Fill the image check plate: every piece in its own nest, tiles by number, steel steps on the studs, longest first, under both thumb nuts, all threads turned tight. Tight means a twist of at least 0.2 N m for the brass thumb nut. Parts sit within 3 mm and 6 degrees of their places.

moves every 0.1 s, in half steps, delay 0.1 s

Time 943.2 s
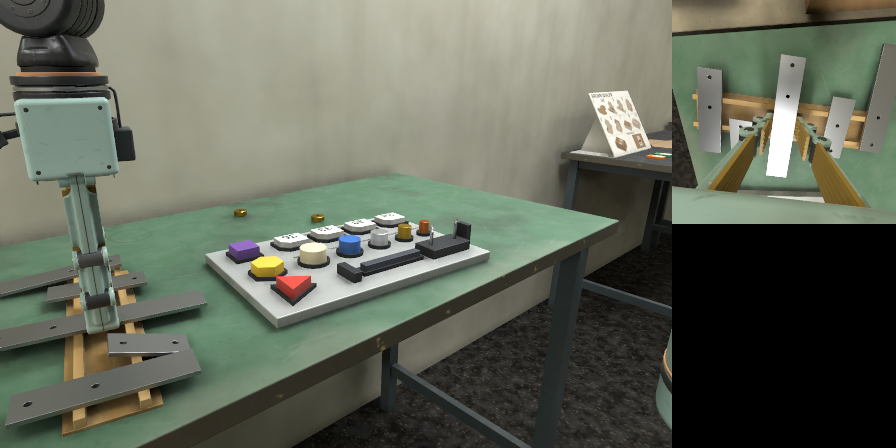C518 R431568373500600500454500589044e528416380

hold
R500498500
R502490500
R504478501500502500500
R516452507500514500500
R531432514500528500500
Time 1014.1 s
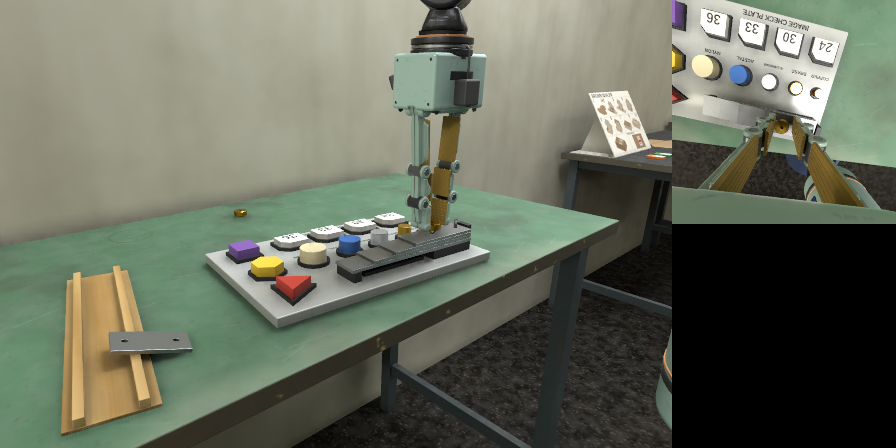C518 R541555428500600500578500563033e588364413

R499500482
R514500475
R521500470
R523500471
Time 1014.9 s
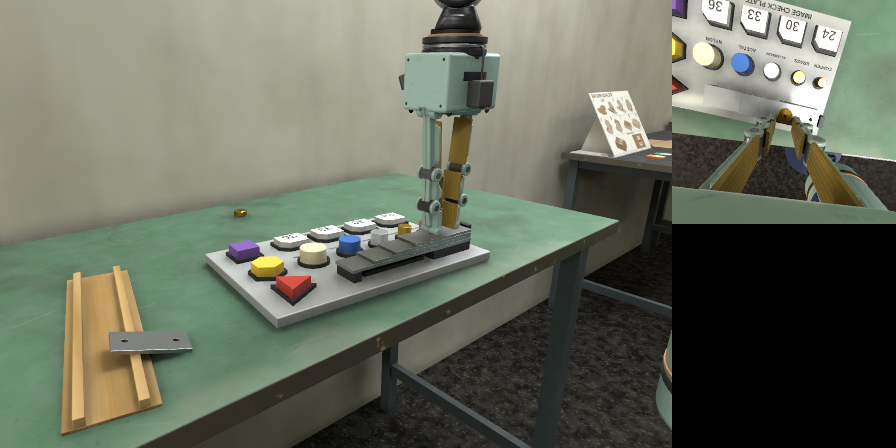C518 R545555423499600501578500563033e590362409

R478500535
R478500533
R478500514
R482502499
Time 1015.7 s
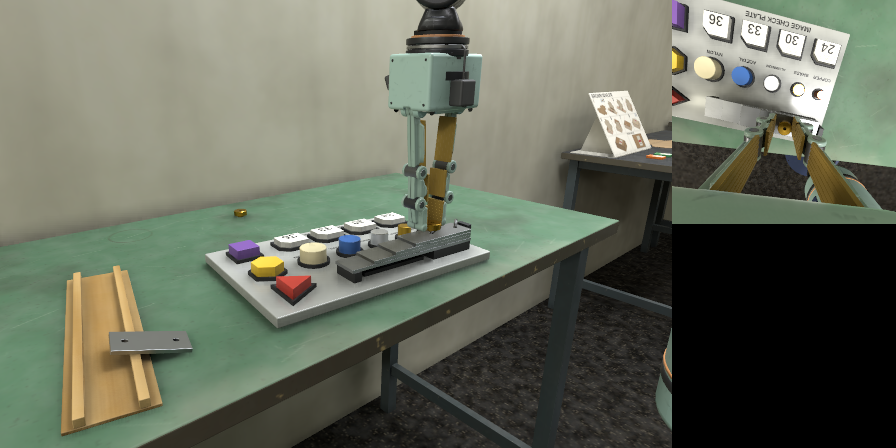C518 R540555426500600501578499563033e588364411

R522500486
R519500503
R504500520
R485500527
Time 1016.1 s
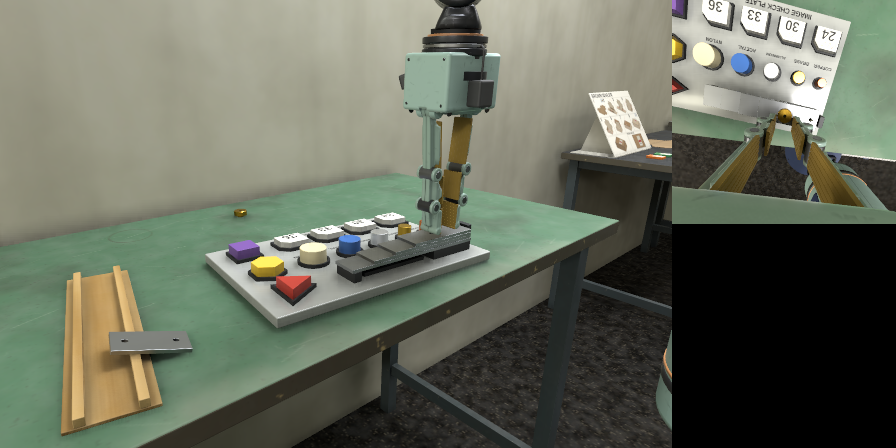C518 R545555423499600501578500563033e590362409

R478502533
R476502535
R481502520
R491500504
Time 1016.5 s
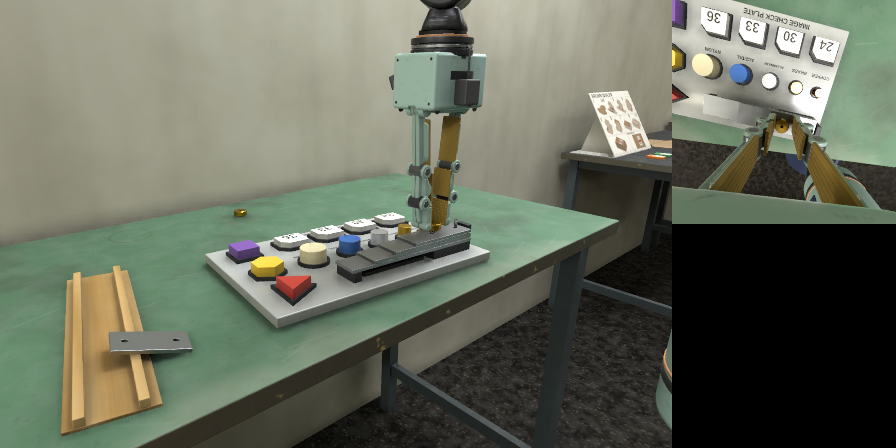C518 R541555428500600499578501563033e589364413

R504500489
R514500479
R513500483
R505500493500500500500
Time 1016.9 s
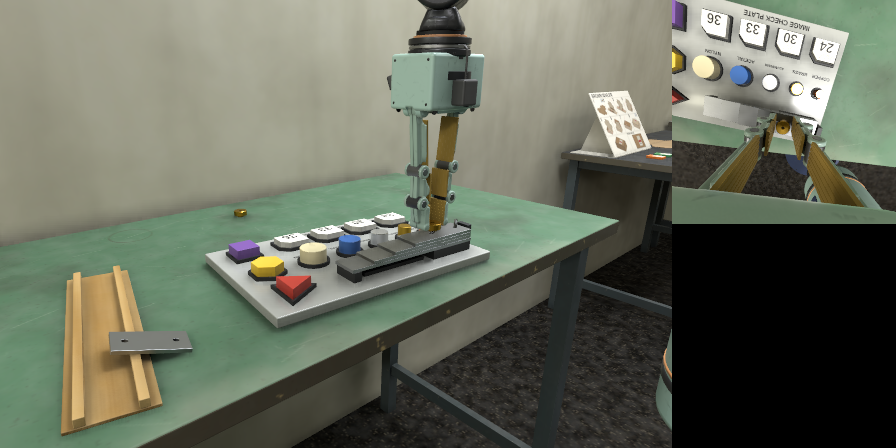C518 R541555426500600500578500563032e589364412

hold
hold
R500500500500500500517
hold
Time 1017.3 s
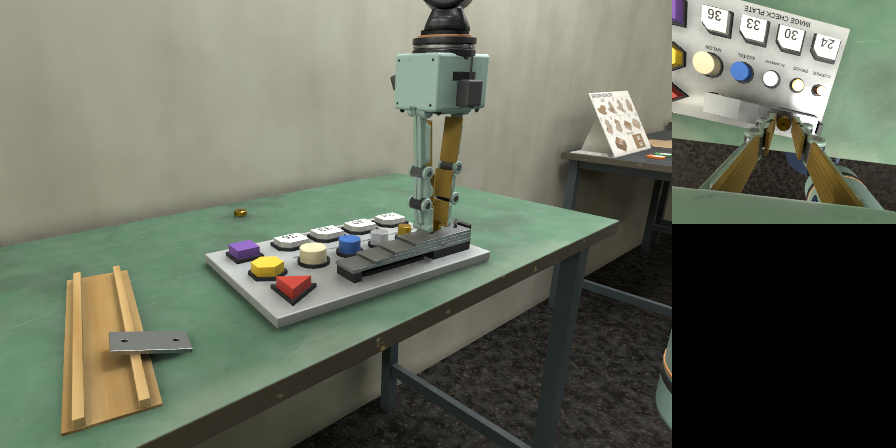C518 R542555426500600500578500563032e589363411

hold
hold
hold
hold
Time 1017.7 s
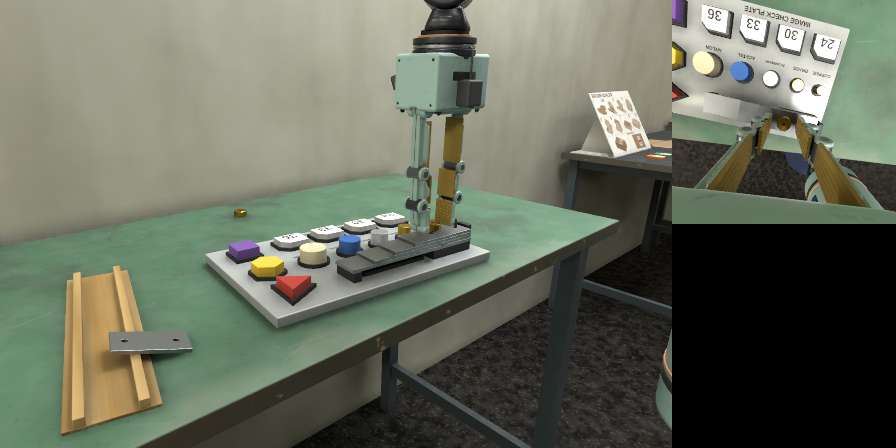C518 R542555426500600500578500563049e589363411

R500498500
R500490500
R496480503
R486470511500498500500
R470466522500494500500
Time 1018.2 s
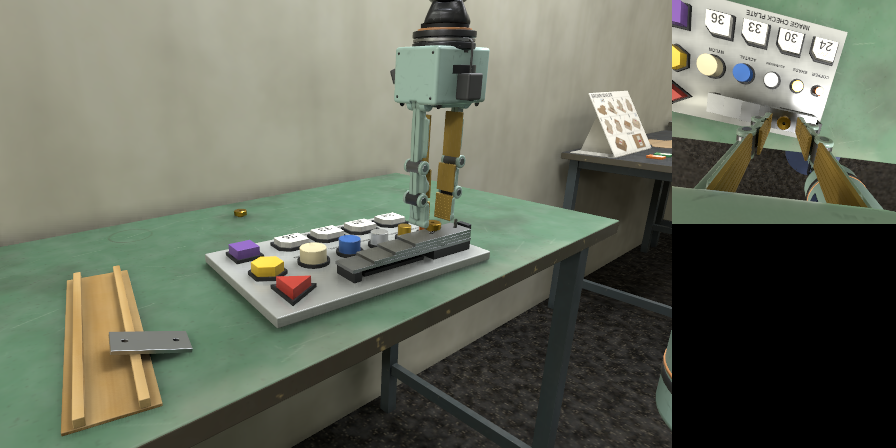C518 R541552426500600500578500563049e591362411

R447472541500490498500
R425484557500488498500
R407496568500486500500
R402500573500484500500
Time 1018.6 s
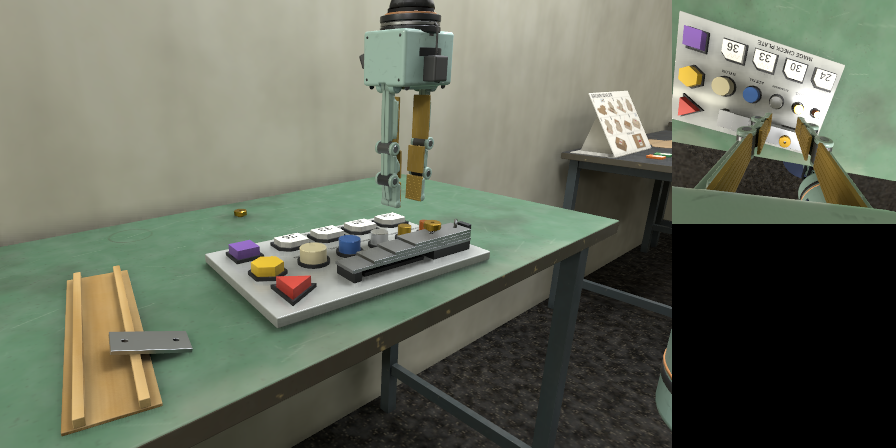C518 R528547436501600500573500569049e590363414

R397502578500484502500
R395502581503484504500
R395502579503484504500
R395502579503482504500
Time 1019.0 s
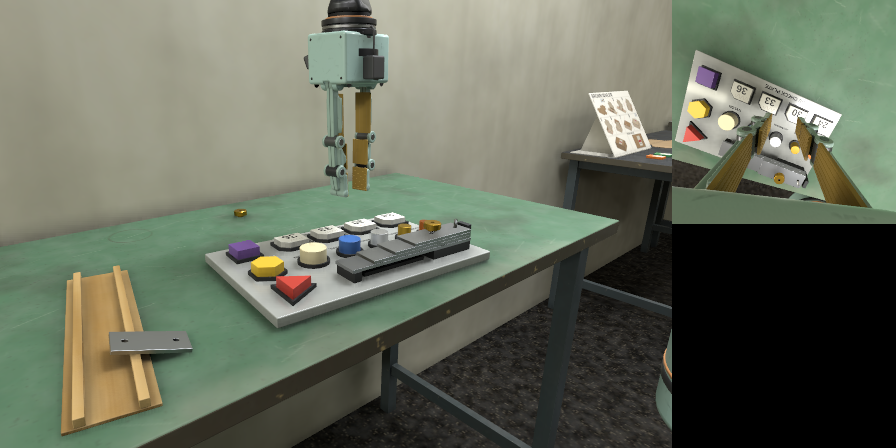C518 R507547452502600499564500577049e578372423

R393504581503482504500
R395502579503484506500
R393504581505484505500
R395502581505482505500
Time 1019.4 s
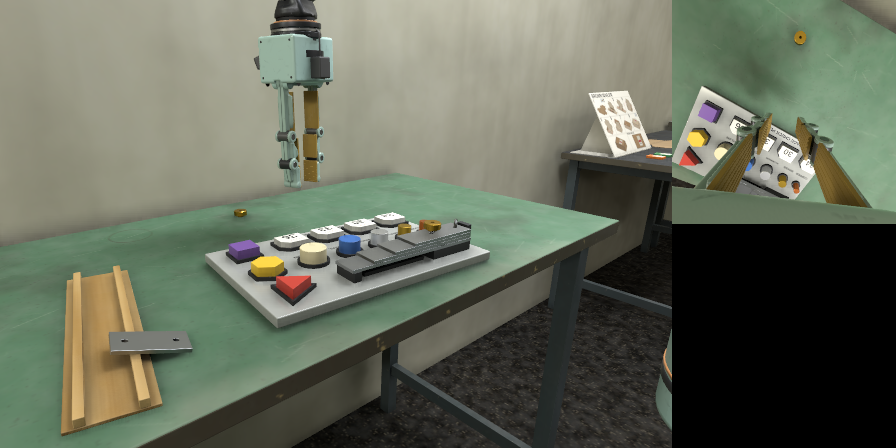C518 R484547469502600498553500585049e566384432

R393504579503482506500
R397506578503484506500
R403516571503486506500
R418528560503488506500
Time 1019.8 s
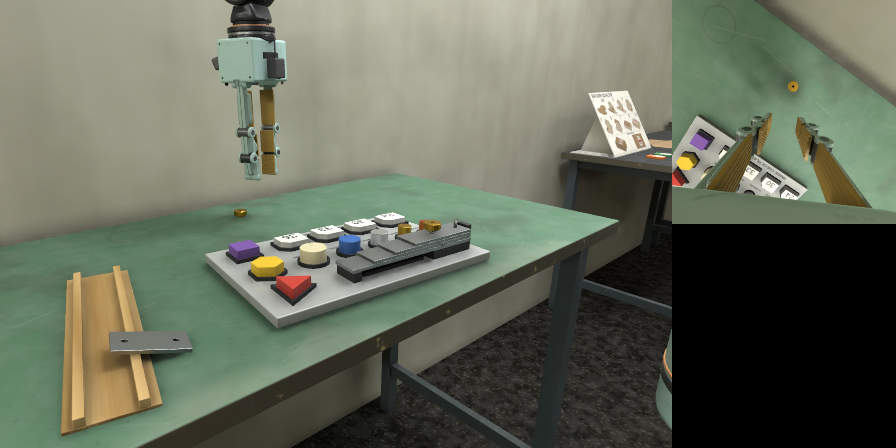C518 R462547485502600499542500591049e553399442

R441548544503490506500
R462562527503494506500
R480558514
R491544506
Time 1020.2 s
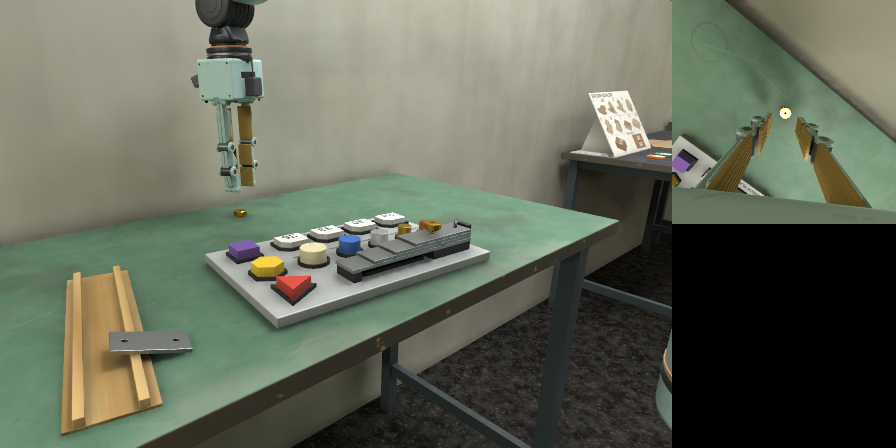C518 R451557494502600498536501593049e543415449

R498524502
R498512500
R500504500
R500502500
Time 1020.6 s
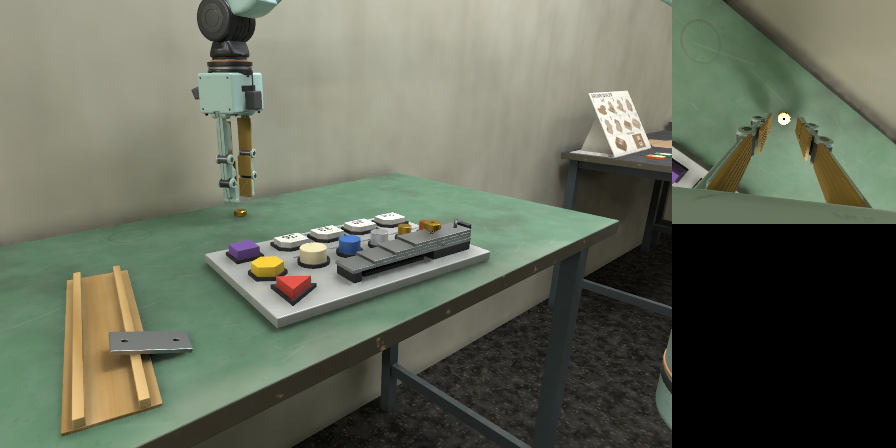C518 R450562494500600499537500593049e541418449

hold
hold
hold
R500506500500498500492
R500512500
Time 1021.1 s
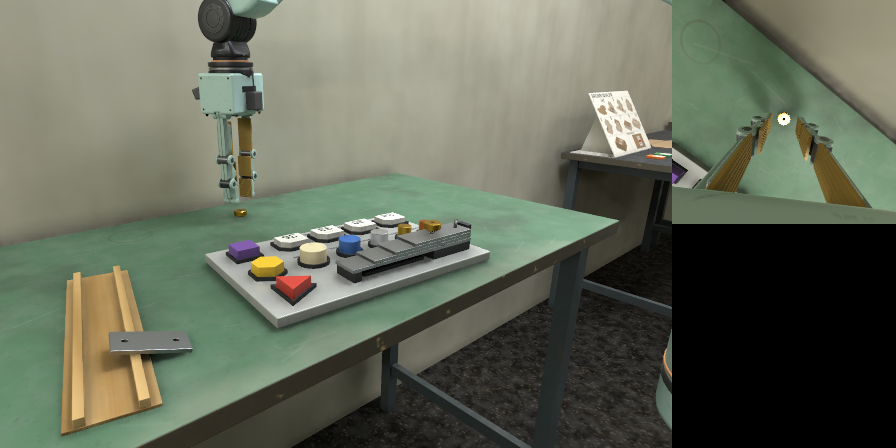C518 R450562494500600500537500593049e541418449

R500524500
R502532500
R500532500
R500522500
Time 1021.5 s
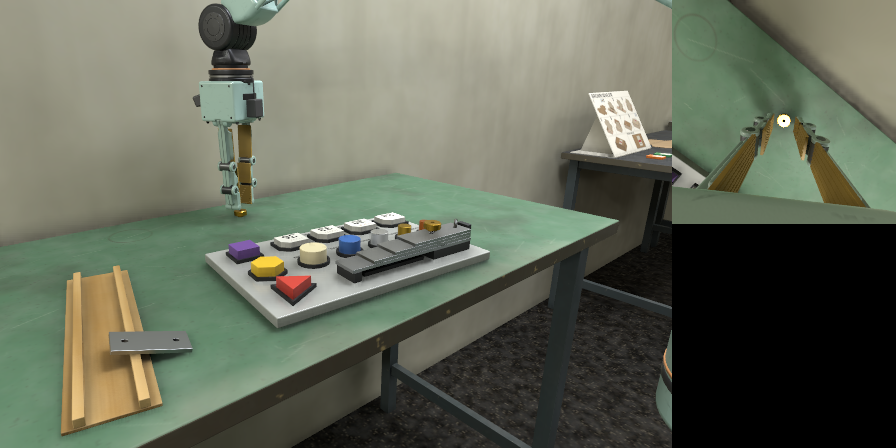C518 R450567494500600500536500593041e540420450

R500512500
R500508500
hold
hold
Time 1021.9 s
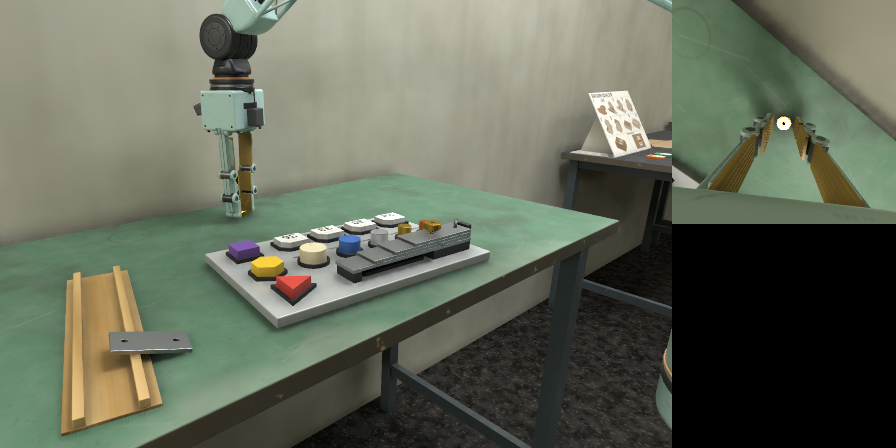C518 R450570494500600500536500593041e539422450

hold
R500500500500500500473
hold
hold
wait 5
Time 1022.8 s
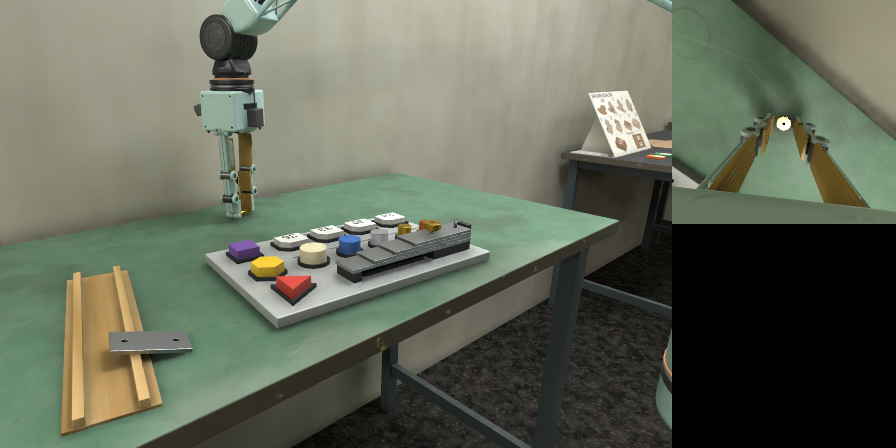C518 R450570494500600500536500593036e539422450

hold
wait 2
R500498500
R504488497
R507470495500498500500
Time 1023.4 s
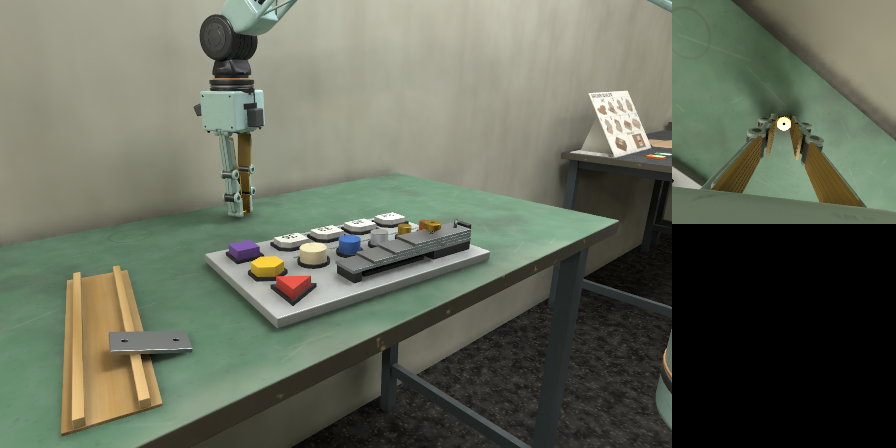C518 R450570494500600500536500593027e539422450

R522446488500492500500
R544428475500484500500
R568422459500476500500
R588426447500468498500
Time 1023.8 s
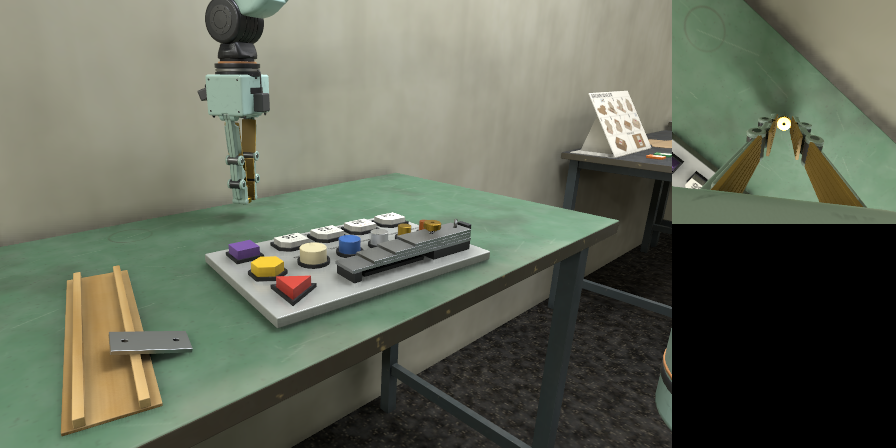C518 R455560491499600500530500595027e545412447

R601444440499464494500
R608466435499462494500
R610484435497460493500
R612492434497460493500
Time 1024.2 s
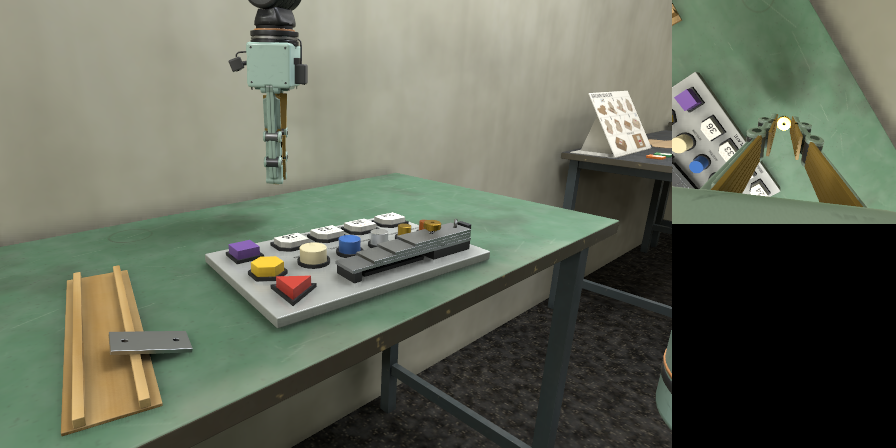C518 R475548479497600502505499600027e561390438

R612496434497460494500
R611500432497460494500
R612500434497460494500
R612500434497460494500
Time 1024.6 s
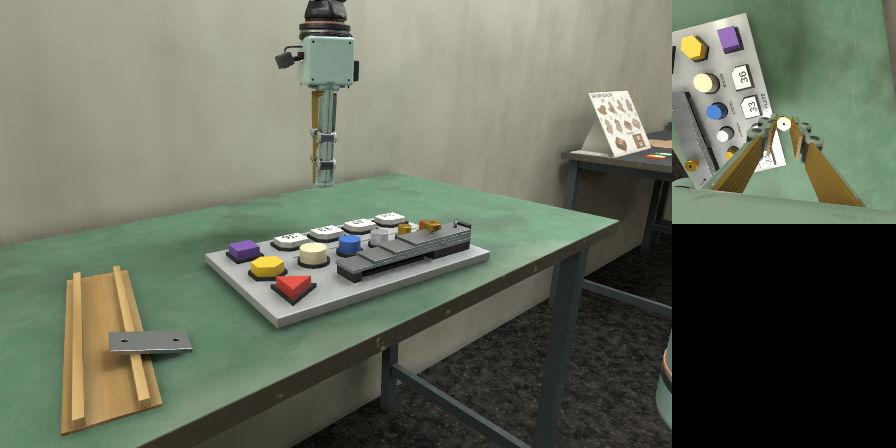C518 R499547465497600501475498597027e575376430

R614500434497458494500
R612500434499458494500
R612500434499460494500
R611500432497460494500
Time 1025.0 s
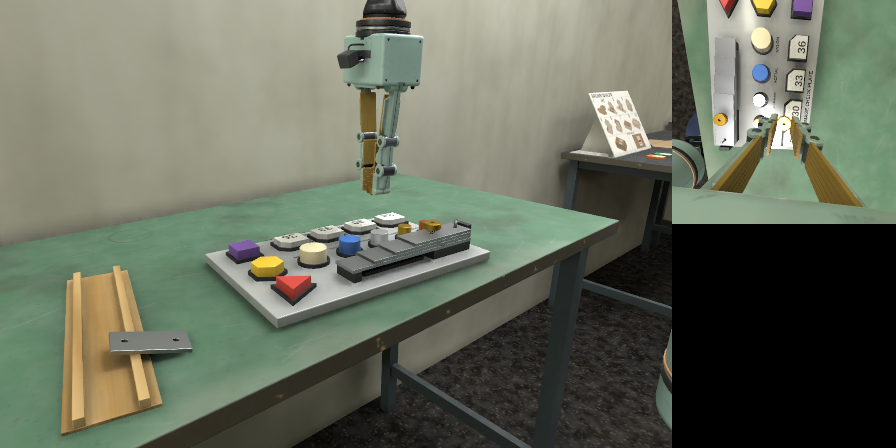C518 R523547451497600501446498584027e588366422

R606500437497462494500
R594500446497466494500
R573502456497474494500
R547506471497482494500
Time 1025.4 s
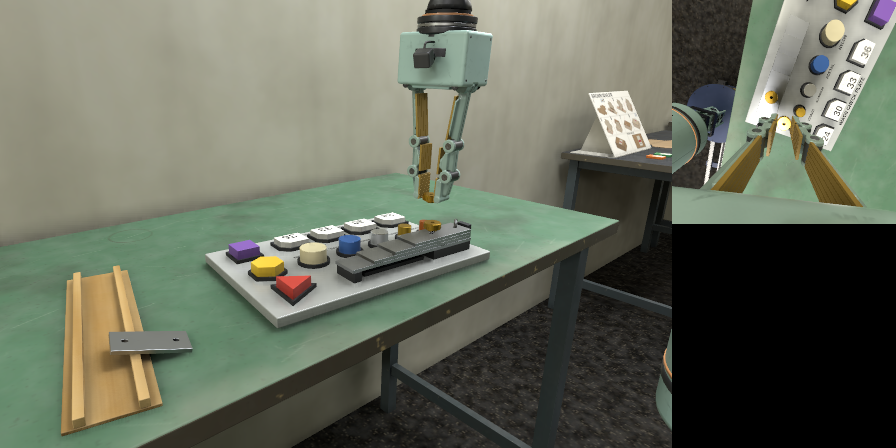C518 R546547437497600501425497566027e600359415

R526512485497490494500
R511518494
R504518497500498498500
R502512500
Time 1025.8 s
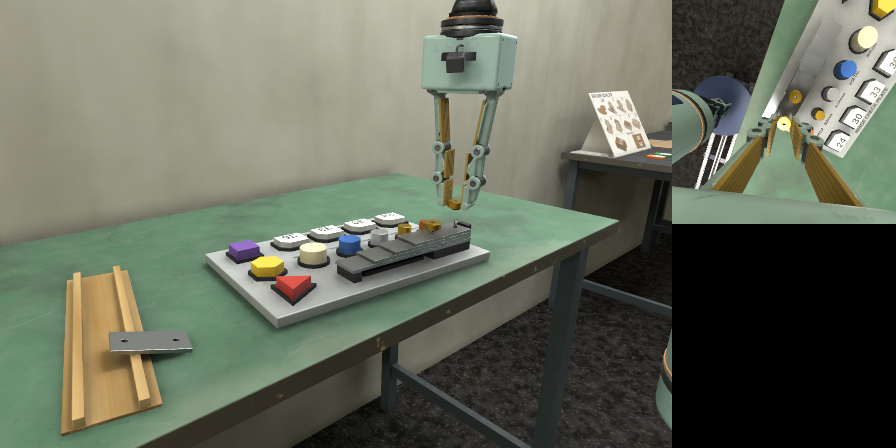C518 R553549433499600500420500559027e601358414

R502504500500500500500
hold
hold
hold
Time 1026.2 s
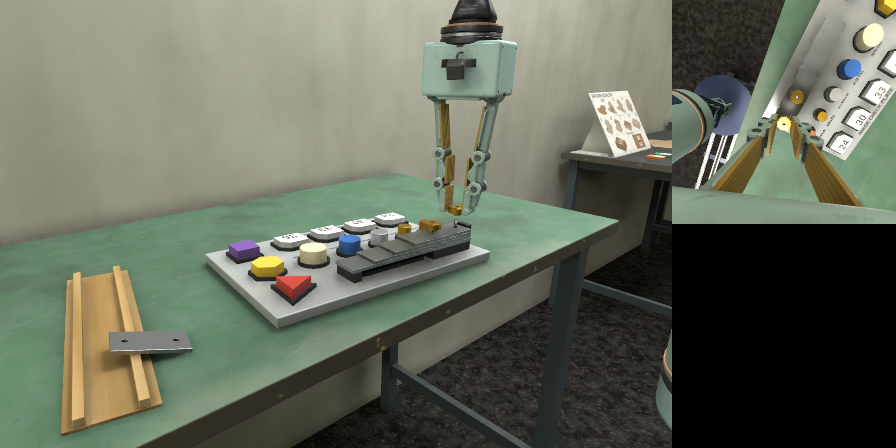C518 R553551433500600500419500559027e599359415

R500502500
R500504500
R498506500
R498508500
R500510500
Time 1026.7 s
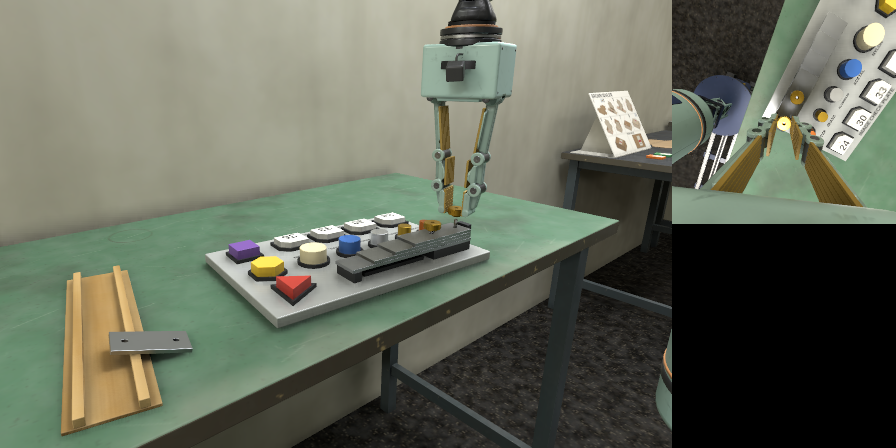C518 R553552433500600500419500559027e598360415

R500510500
R500508500
R500506500
R500504500
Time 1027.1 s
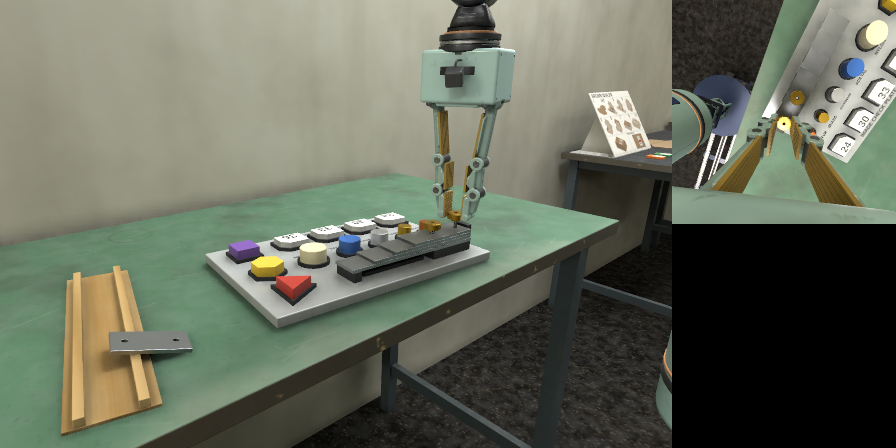C518 R553554433500600500419500559027e596361416

hold
hold
R500500500500512500500
R500500500500526500500
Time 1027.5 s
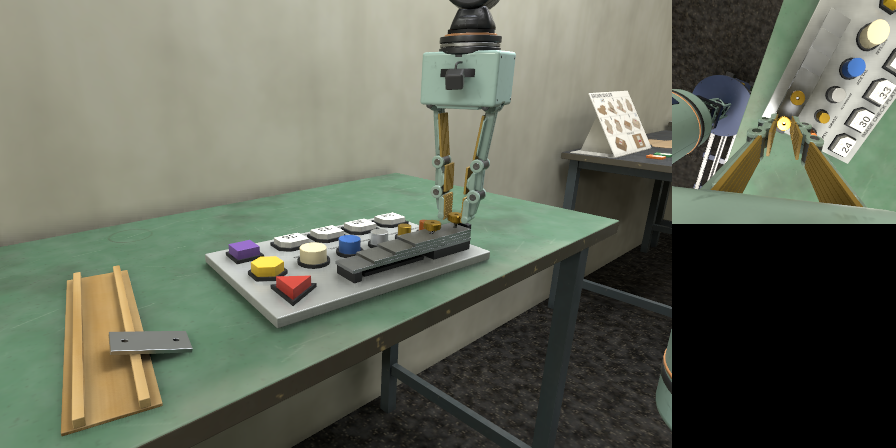C518 R553555433500600500419500559027e595361416

R500500500500546500500
R500500500500564500500
R500500500500574500500
R500500500500576500500
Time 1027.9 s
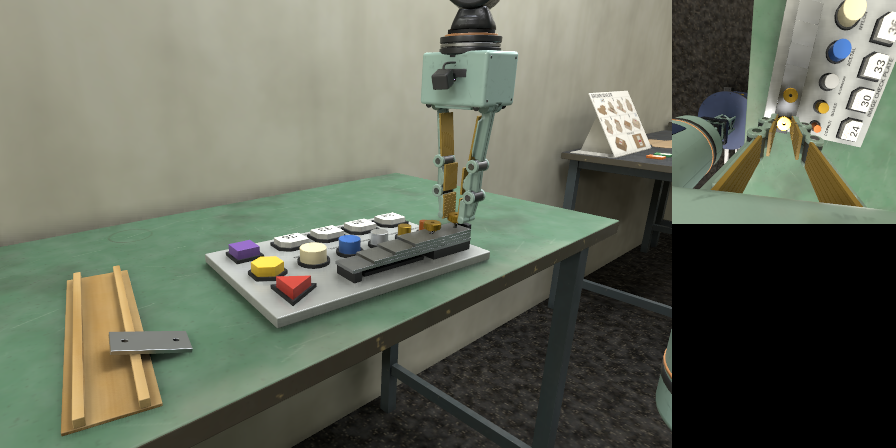C518 R553555433500600500443500582026e595361416

R500500500500576500500
R500500500500576500500
R500500500500576500500
R500500500500576500500
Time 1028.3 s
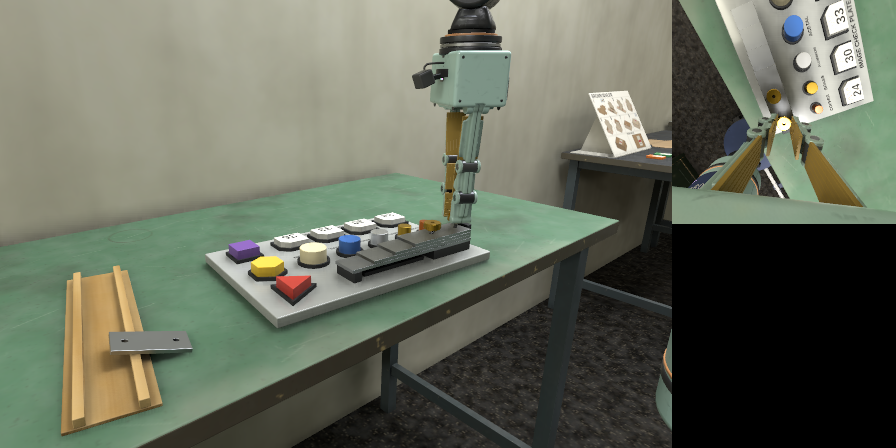C518 R553555433500600500497500600026e595361416

R500500500498576500500
R500500500500576500500
R500500500500574500500
R500500500500572500500
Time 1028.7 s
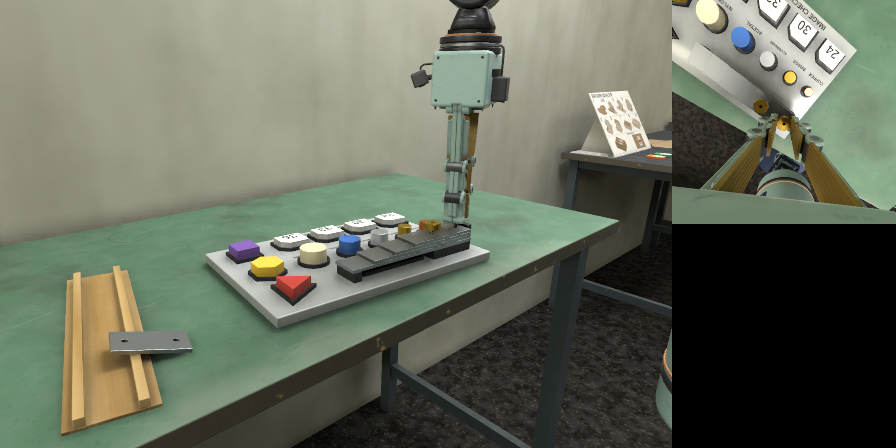C518 R553555433500600500551500586026e595361416

R500500500498556500500
R500500500500534500500
R500500500500516500500
hold
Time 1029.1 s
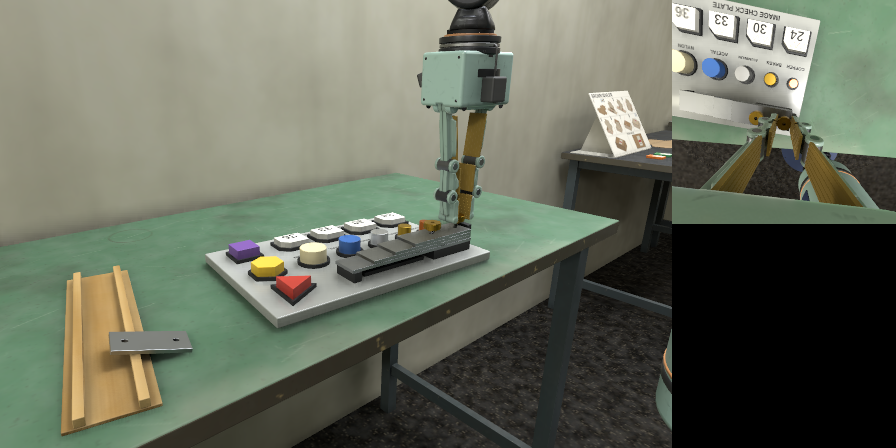C518 R553555433500600500582500558026e595361416

hold
R500500500500502500510
R500500500500502500506
hold
